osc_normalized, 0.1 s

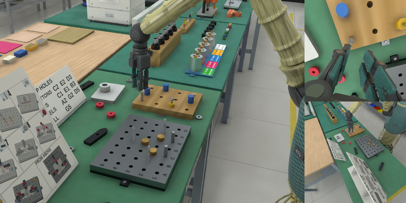R 690 -507 129, -1 1 -100, -51 86 1, 29. Base. Camera 842 889 815, -13 -87 -48, -99 13 3

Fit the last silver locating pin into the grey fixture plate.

[0.005, -0.029, -0.026, 0.011, -0.010, -0.010, 0.47, 0.000, 0.000, 0.000]
